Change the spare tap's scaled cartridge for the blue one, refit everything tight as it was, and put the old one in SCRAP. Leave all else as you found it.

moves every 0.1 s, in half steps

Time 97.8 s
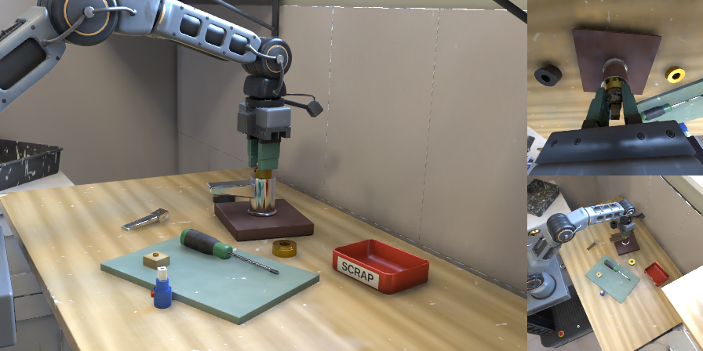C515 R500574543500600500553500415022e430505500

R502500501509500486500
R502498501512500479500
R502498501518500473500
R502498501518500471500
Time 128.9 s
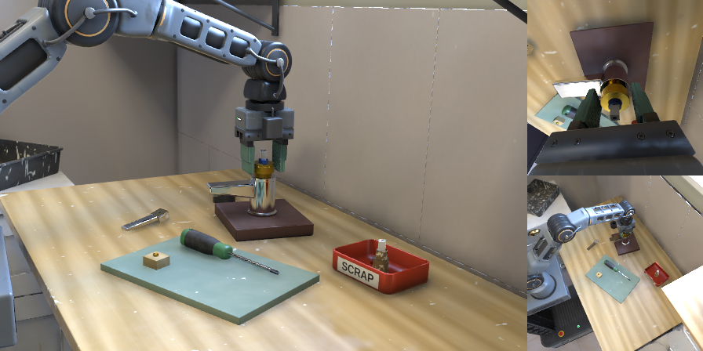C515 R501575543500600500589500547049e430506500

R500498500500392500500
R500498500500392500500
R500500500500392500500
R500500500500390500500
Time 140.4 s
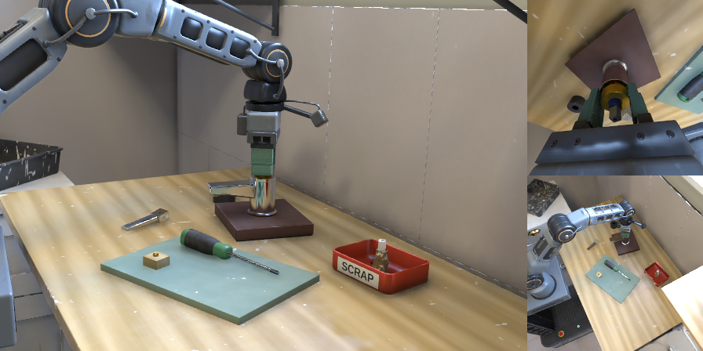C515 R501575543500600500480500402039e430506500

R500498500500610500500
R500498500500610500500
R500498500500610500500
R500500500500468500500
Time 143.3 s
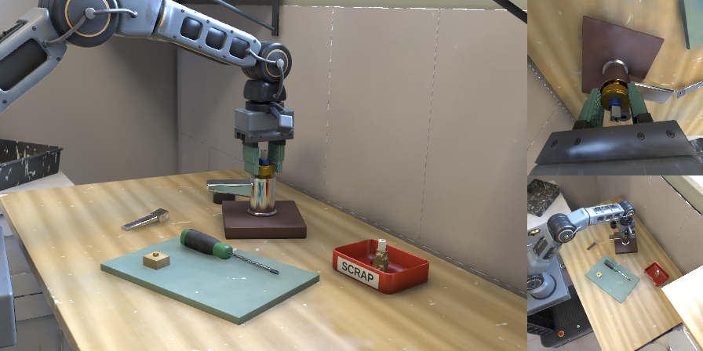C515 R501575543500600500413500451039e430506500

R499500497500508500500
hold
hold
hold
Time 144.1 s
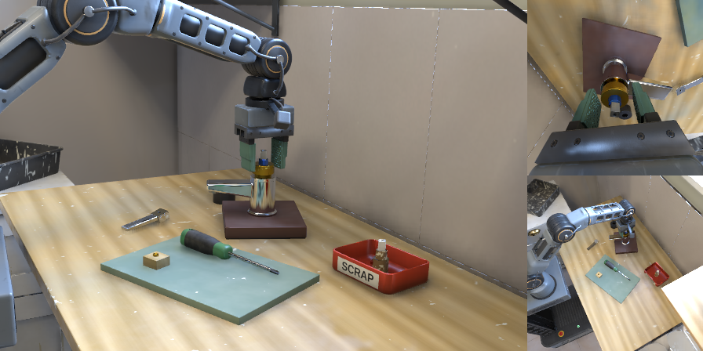C515 R501572543500600500411500454051e430505499

R495446511500492500500
R489454523500480500500
R474472550500452500500
R459490576500426500500
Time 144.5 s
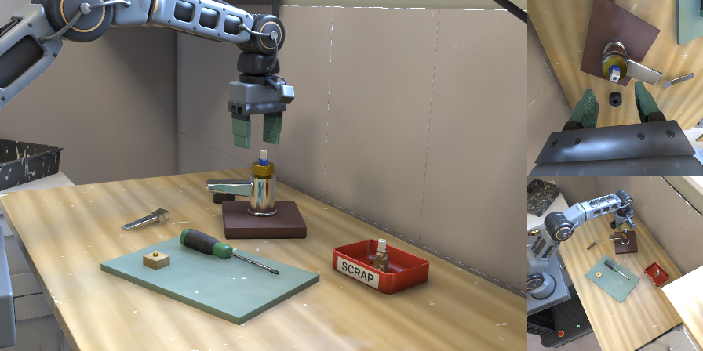C515 R496564551500600500427500432062e427504501

R449498591500414500500
R449502593500408500500
R452512586500406500500
R459526576500406500500
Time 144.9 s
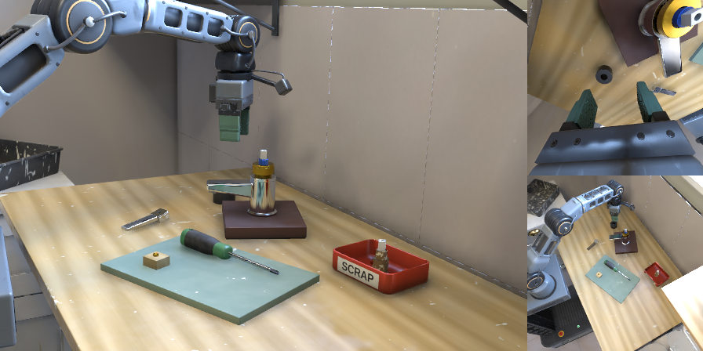C515 R485565571500600500489500401064e424509511

R469546560502406501500
R477564542502406501500
R488582521500412500500
R496590505500420500500
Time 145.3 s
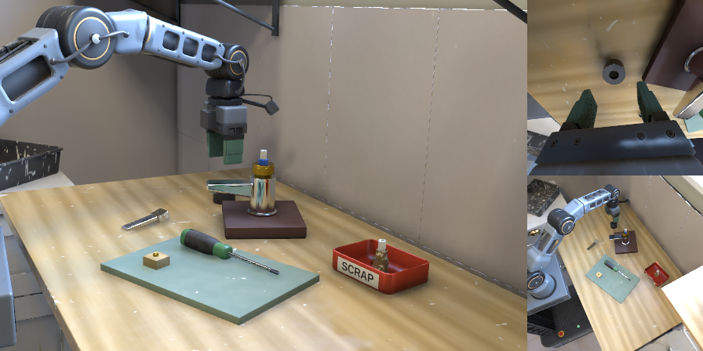C515 R481581579500600500555500416064e424515517

R500572500500440500500
R500546500500462500500
R500522500500480500500
hold
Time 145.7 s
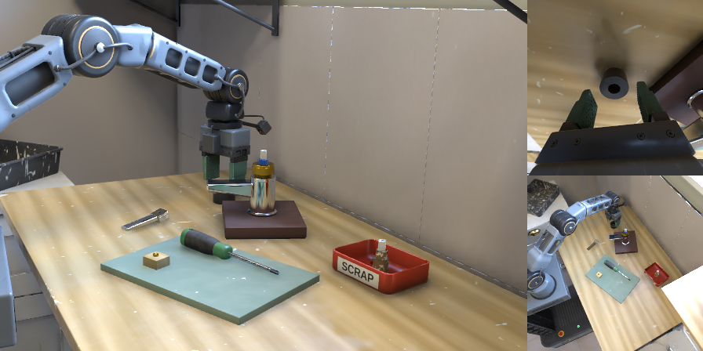C515 R481590579500600500575500434064e425519519

hold
hold
hold
R499512502
R500524504
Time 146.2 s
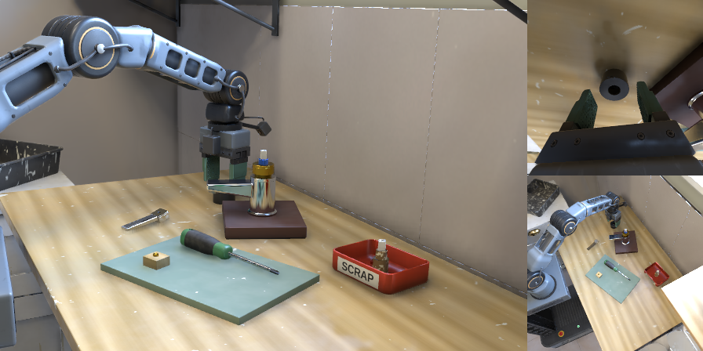C515 R481592579500600500574500433064e425519519

R500530504
R500528500
R498526499
R500522500
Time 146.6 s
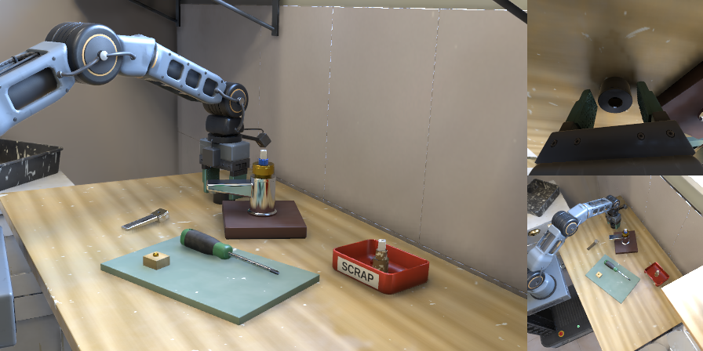C515 R481598579500600500574500433064e426522520

R500514500
hold
hold
R500498500502500501474
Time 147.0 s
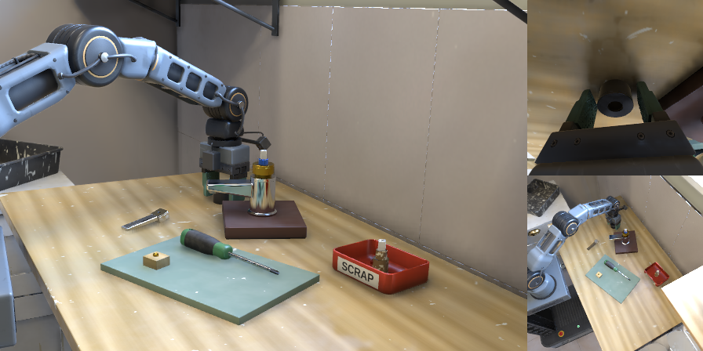C515 R481599579500600500574500433064e426523520

R500500500
hold
hold
hold
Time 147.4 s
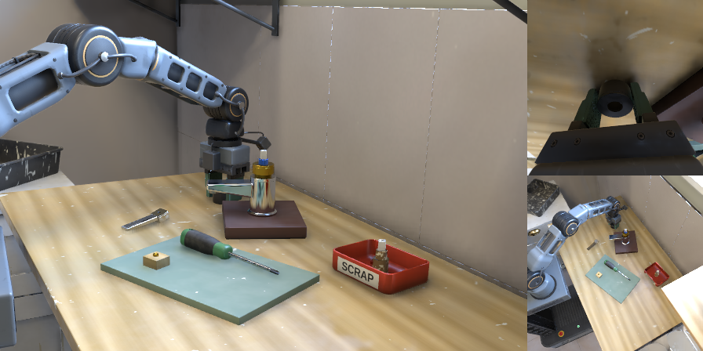C515 R481599579499600500574501433046e426522520

hold
hold
hold
R500480500
R500454500500502500500
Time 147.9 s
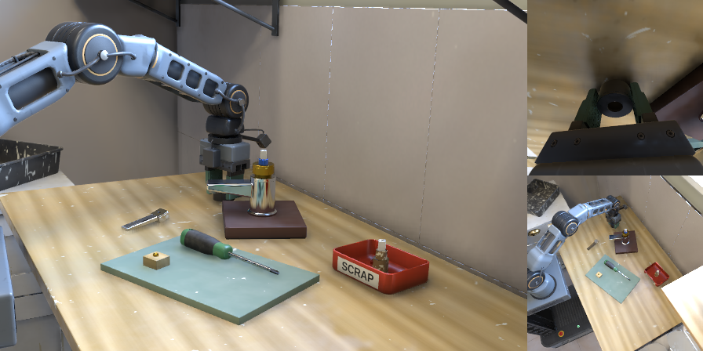C515 R481598579499600500574501433046e426522520

R500428500500506500500
R501408498500508500500
R503396495500510500500
R508392488500512500500
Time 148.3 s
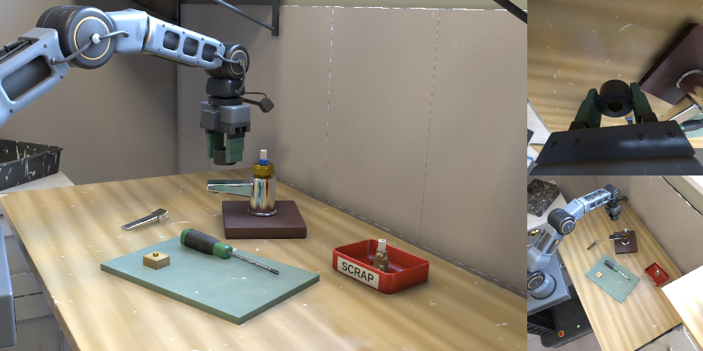C515 R481575579500600501570501428046e424515517

R520406463500514500500
R534428434500516500500
R546456413499514502500
R552480405499514502500
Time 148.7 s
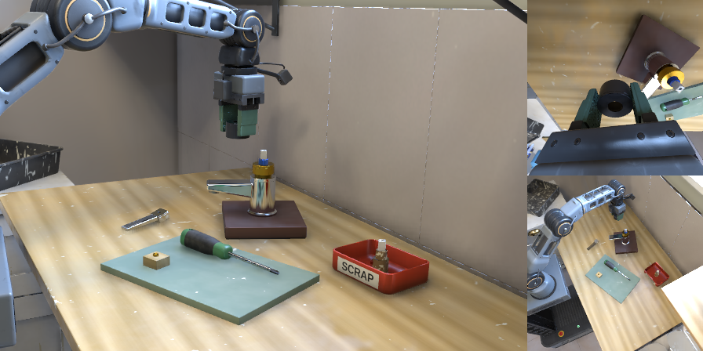C515 R488562566500600501562501422046e425508509

R554496402500512500500
R551502404500510500500
R538502425498508499500
R526502450498506499500
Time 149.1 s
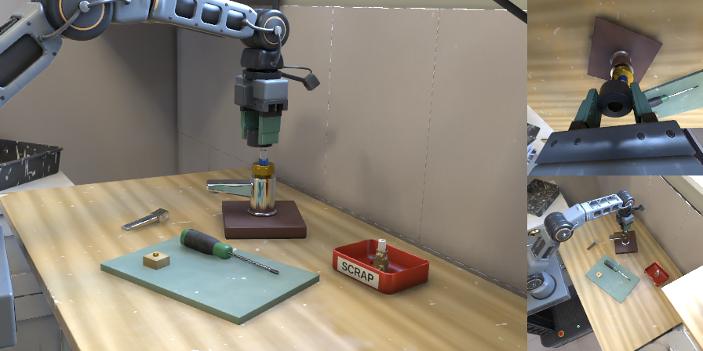C515 R499562545499600501555501416046e428503500

R514500476
R505500494500502500500
hold
hold
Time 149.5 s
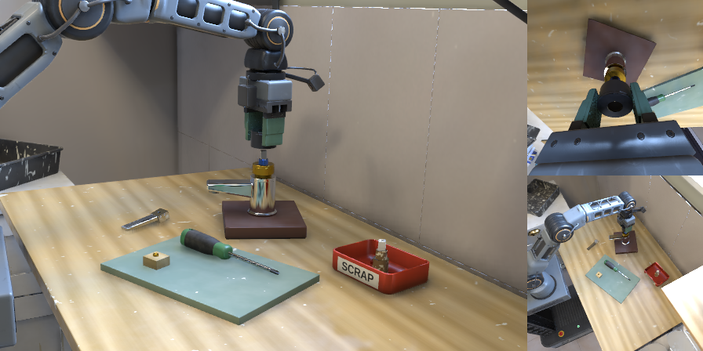C515 R500562543499600501554501416046e428503499

hold
hold
R500510500
R500520500
R500530500
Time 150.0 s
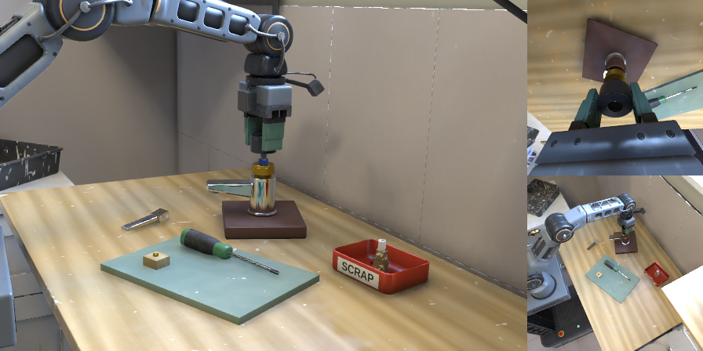C515 R500565543499600501554501416046e429504499

R500532500
R500530500
R500524500
R500518500
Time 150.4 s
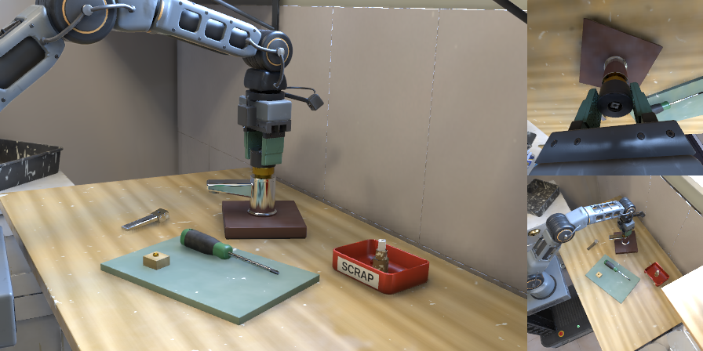C515 R500570543499600501554501416046e429505499

R498518499
R500518500
R500518500
hold
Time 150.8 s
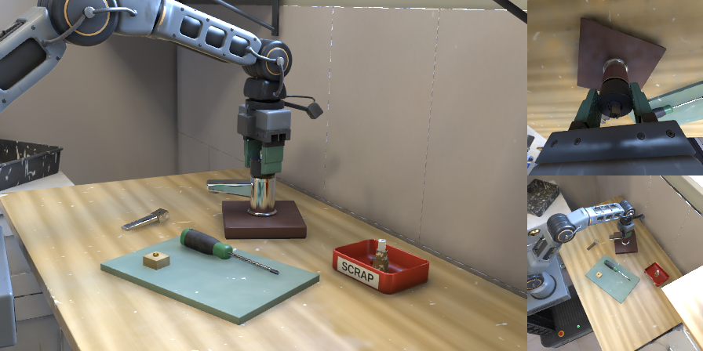C515 R500575543500600501554501416046e430505500

hold
R498500499
hold
R498502499
R498508499
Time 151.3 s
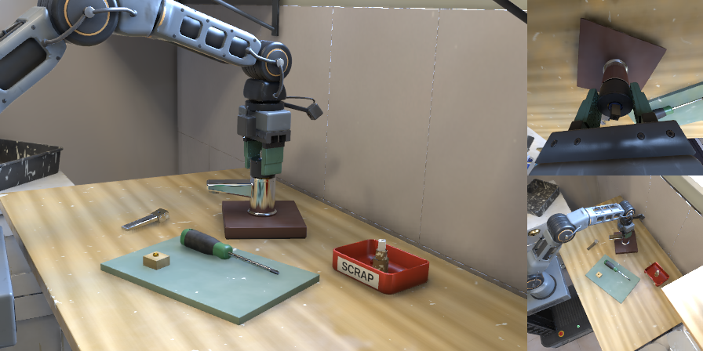C515 R500575543500600501554501416046e430505500

R498516499
R498524499
R498532499
R498540499
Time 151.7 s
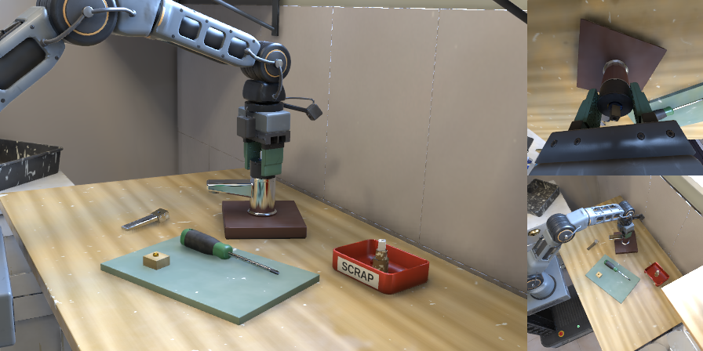C515 R500575543501600502554501416046e430505500

R498548499
R498548499
R498548499
hold
hold
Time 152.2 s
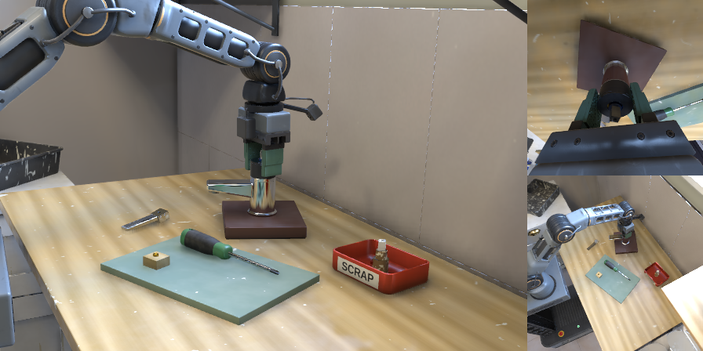C515 R501576543501600502554501416046e430506500

R498534499
R498522499
R498510499
R498498499
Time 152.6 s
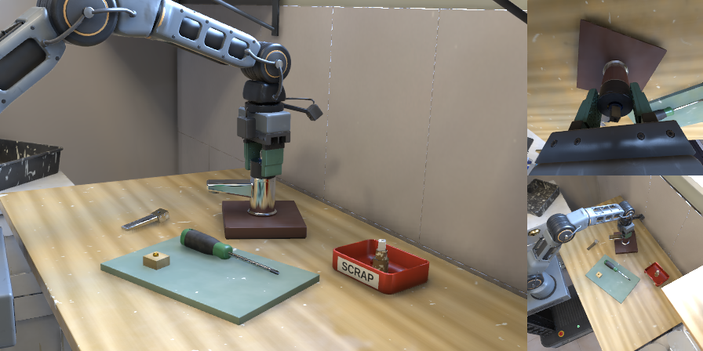C515 R501576543501600501554501416046e430505500

R498496499
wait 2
R498498499499500502514
R498500499
hold
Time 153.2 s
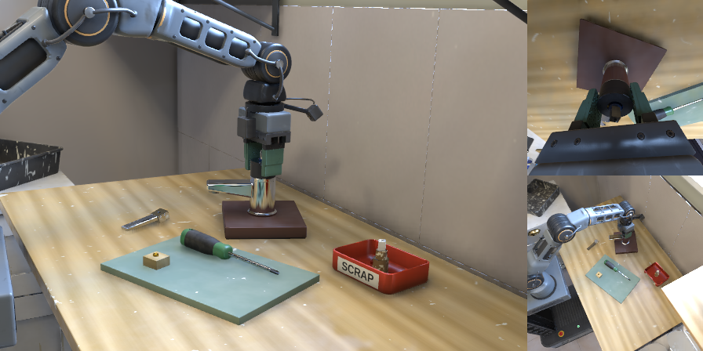C515 R500576543500600501554501416047e430505500

hold
hold
hold
hold
hold
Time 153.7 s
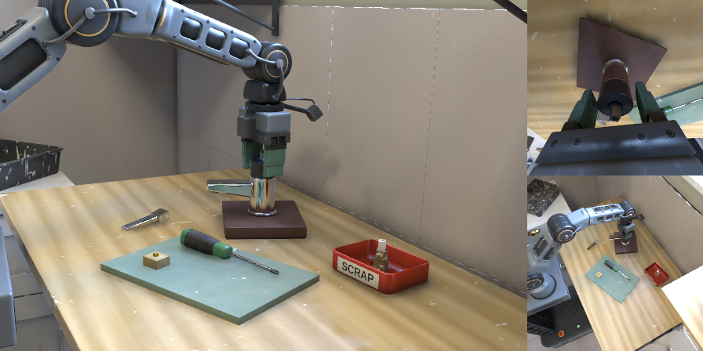C515 R500575543500600501554501416060e430506500

R500480500
R498458499500500500481
R491448500500498500500
R479452501501498498500
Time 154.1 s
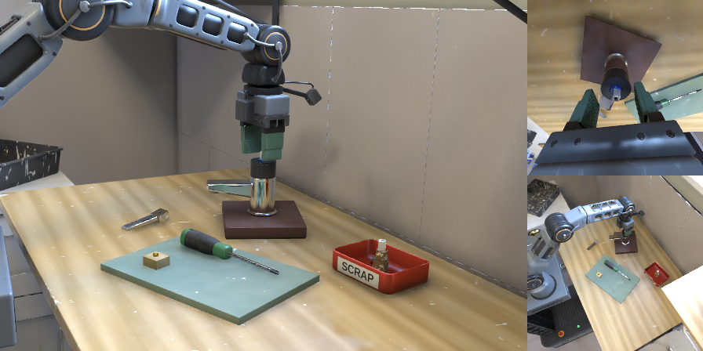C515 R499568543500600501554501416056e428503499

R445470504504494495500
R411488506507492495500
R393496506508490493500
R391500505506488492500
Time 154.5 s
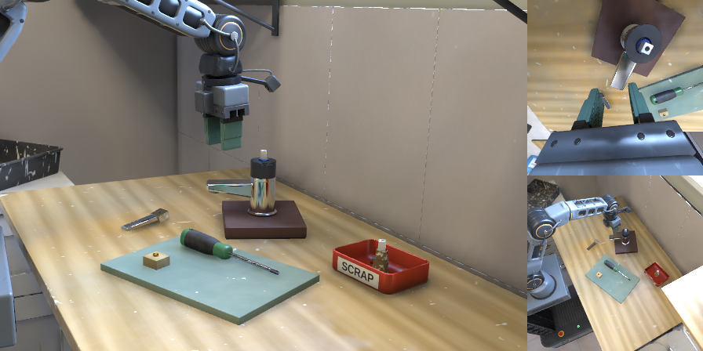C515 R479564545505600506560502420041e414490494

R388506506506488492500
R390516507509488491500
R404542505509488491500
R425568504509486491500
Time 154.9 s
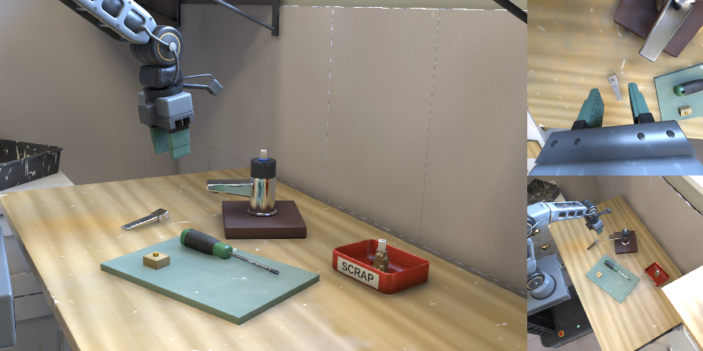C515 R457571546512598513568501426041e399482487

R458590504507486490500
R484598501506490492500
R497584501505492494500
R500556500504496495500
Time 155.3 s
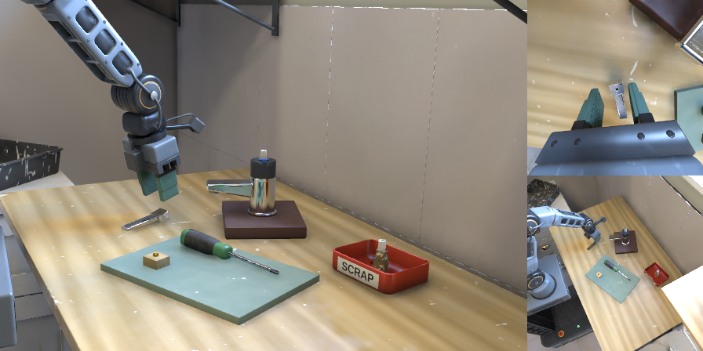C515 R453590547517597518573500432041e401484491

R500526500
R501508498
R503500499500498500500
hold
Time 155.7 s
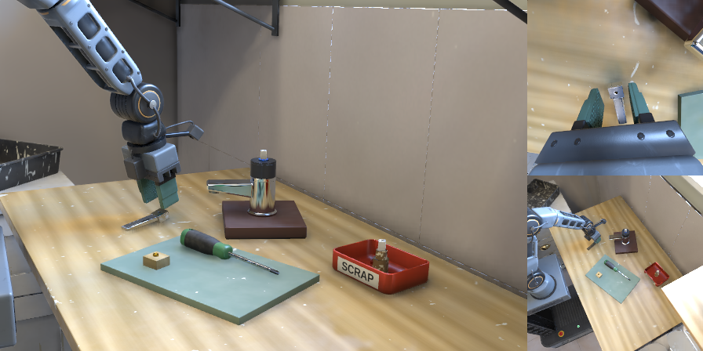C515 R453592547517597519574500432041e402485493

hold
R503514504
R506530505500502500500
R505534504
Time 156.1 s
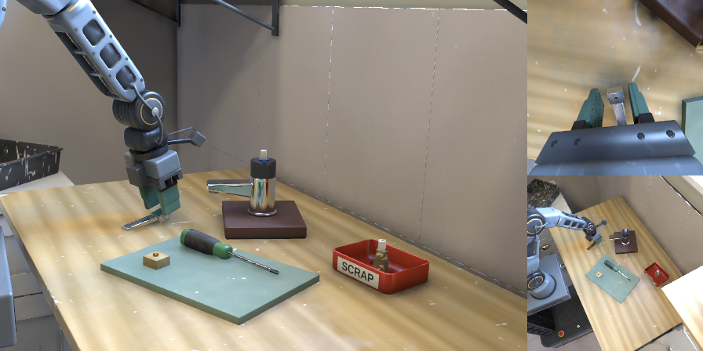C515 R454595547517597519573500432041e404486495

R501528503
R498516499
hold
hold
R500500500500500500474
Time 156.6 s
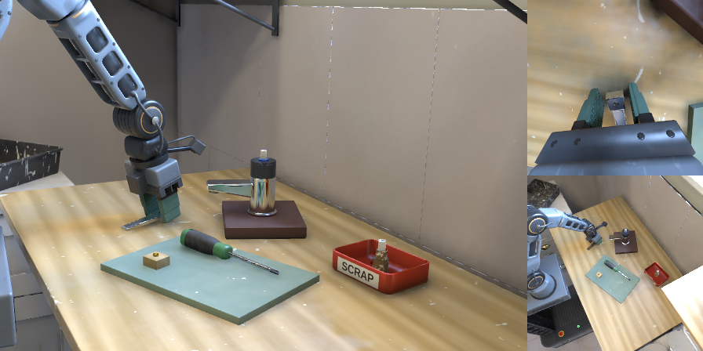C515 R454599548517597519573500432041e406488497

hold
hold
hold
hold
hold
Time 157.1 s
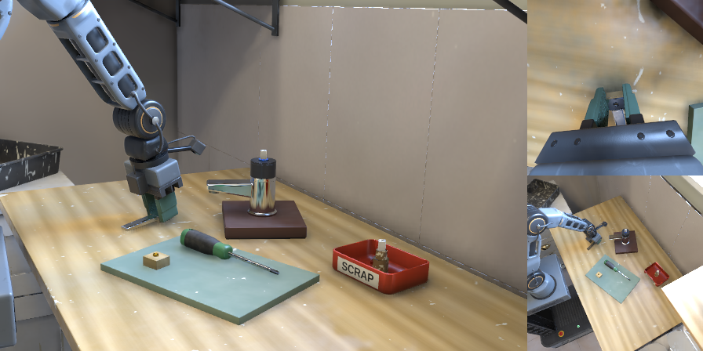C515 R454599548517597519573500432025e406488497

hold
hold
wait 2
R500480500
R500456500500502500500
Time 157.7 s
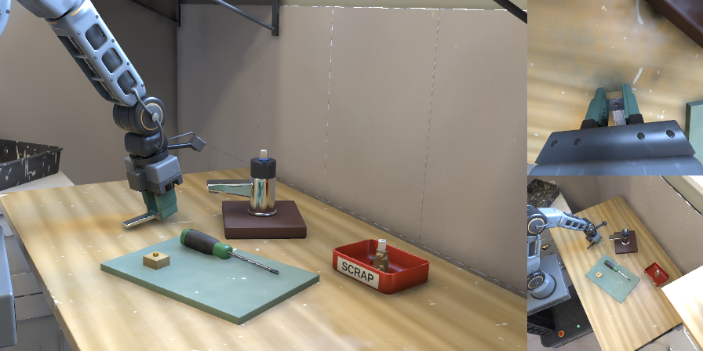C515 R454596548517597519573500432024e405487496

R501434498497510501500
R501418498493518501500
R503404499490524502500
R507396499490528502500
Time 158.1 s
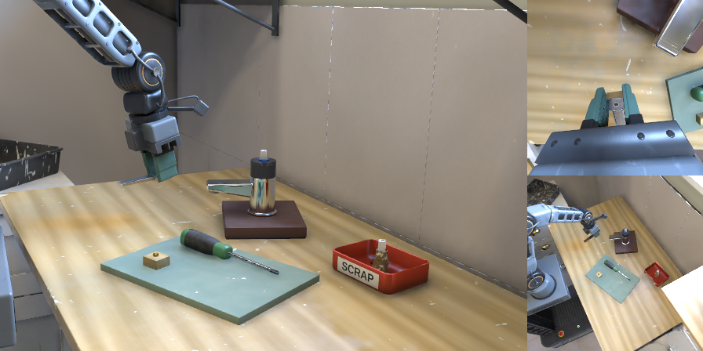C515 R454577547519598511562497421024e398482489

R528400502488534501500
R552412507489538499500
R580440514487538498500
R598464518488536497500
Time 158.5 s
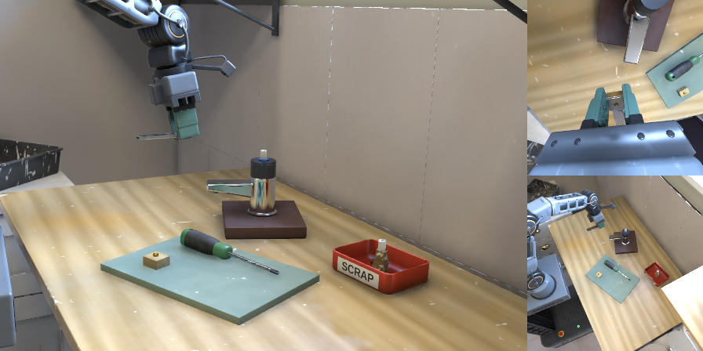C515 R468560549520598497537489408024e400483491

R608486521491532496500
R608496521492530494500
R606502520492528494500
R600504519492524494500
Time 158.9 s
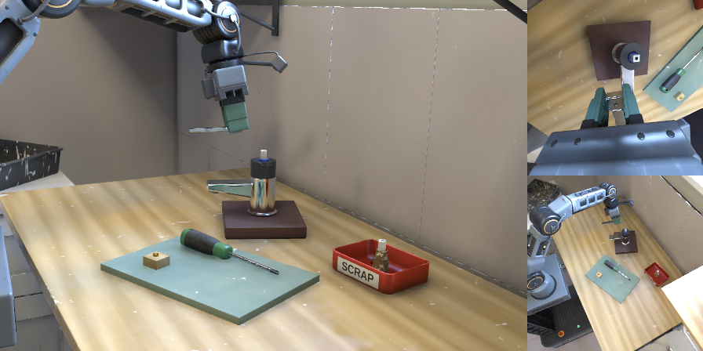C515 R488558553521597487517483403024e416496503

R577504515494518495500
R550504511496512494500
R524502505499506497500
hold
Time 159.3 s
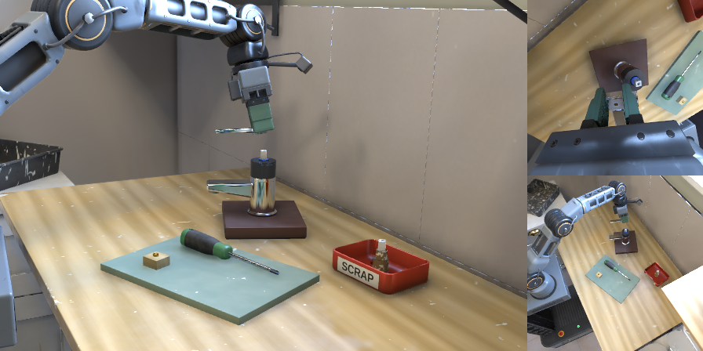C515 R501559555522596481506479402024e425508509

R501500498500500500500
R500500500
R501500498
R501504480500498500500
R500506462
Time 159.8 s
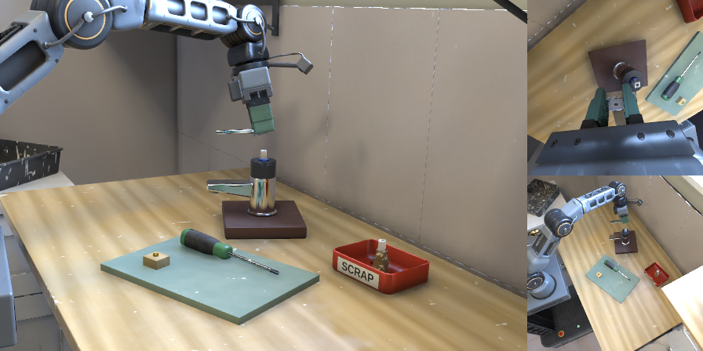C515 R501560553523596481507479402024e425506508

R500506453500498500500
R501508456500496500500
R500514471
R502518486
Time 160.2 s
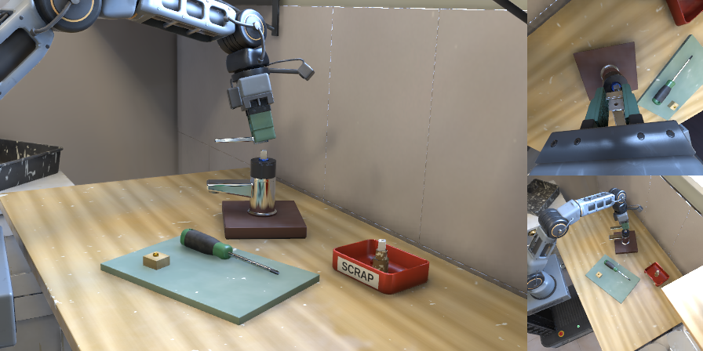C515 R501561545523596482509479403024e423501502

R503514495
R501506498
R502502496
R504500495
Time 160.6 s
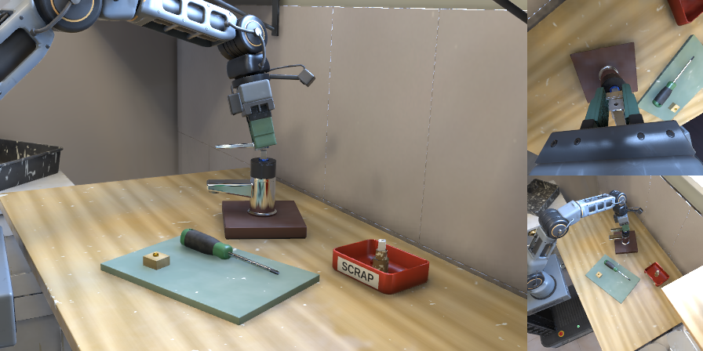C515 R501564544523596482509479403024e423501502

R506500496503500504500
R505500498504500506500
R504500497506500510500
R502502496511500514500
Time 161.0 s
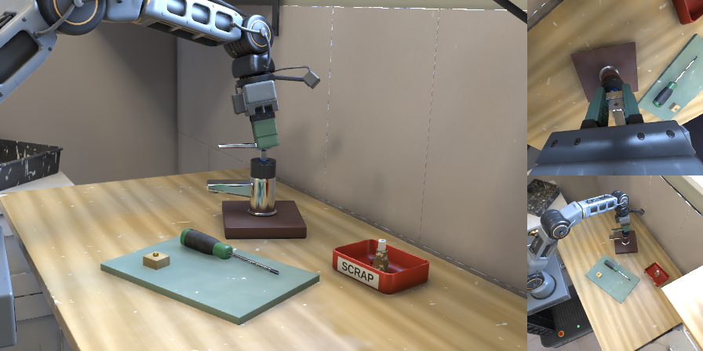C515 R502564543519597485510483402024e425502502

R499504497513500515500
R498506499511500514500
R499504502509498513500
R497504505508496511500
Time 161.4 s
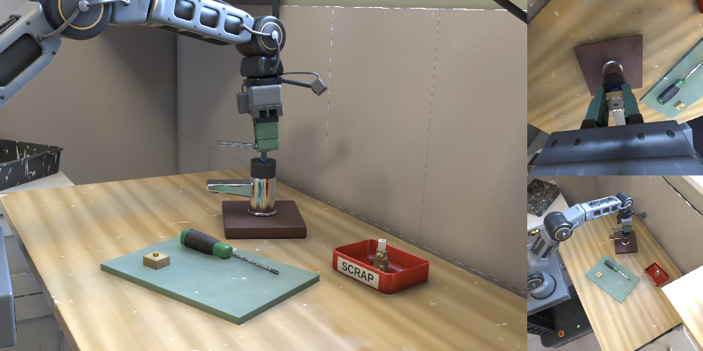C515 R502565543508599494511493401024e428504500

R494506504507500508500
R492506498505506507500
R493506501503504508500
R496508505503498508500
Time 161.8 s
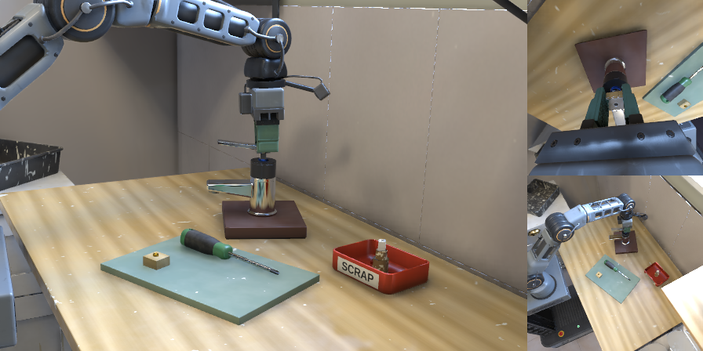C515 R502565543503600498510498401024e429504500

R496512503504496506500
R497512501503498504500
R497510501501500503500
hold
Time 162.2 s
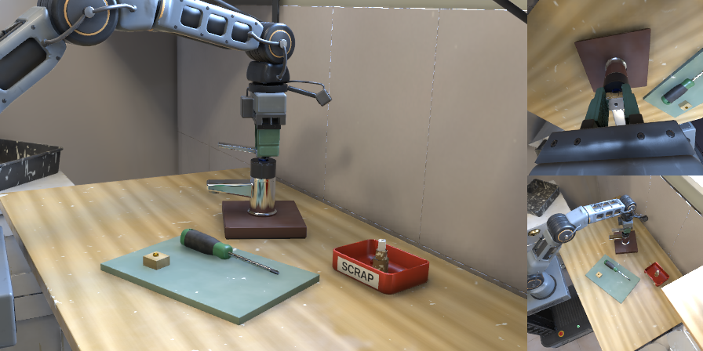C515 R502567544501600500512500401024e430505500

R498502499
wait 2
R498510499
R498520499
R498520499
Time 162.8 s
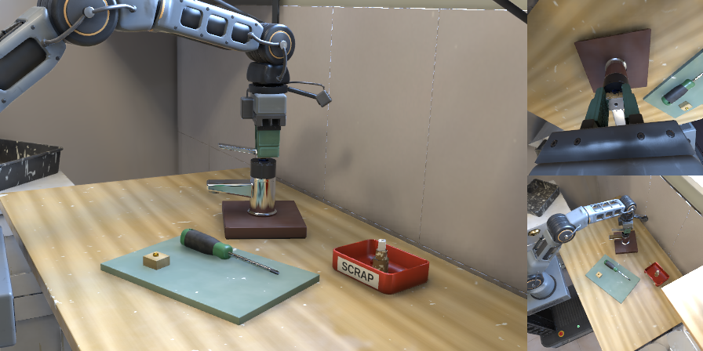C515 R502567543501600500512500401024e430505499

hold
hold
R497512501
R498504499499500502514
R498502499
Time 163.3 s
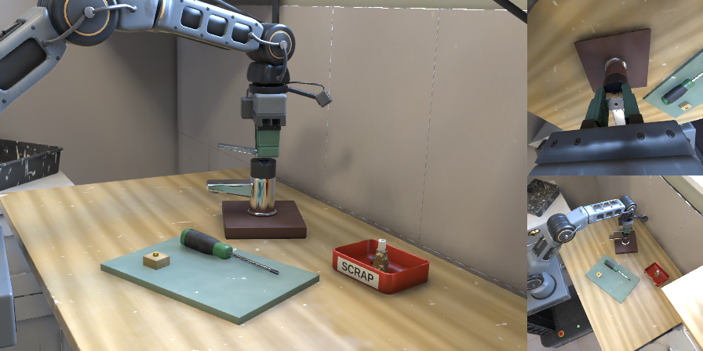C515 R502568543501600500512500401024e430505499

R498500499
hold
hold
hold
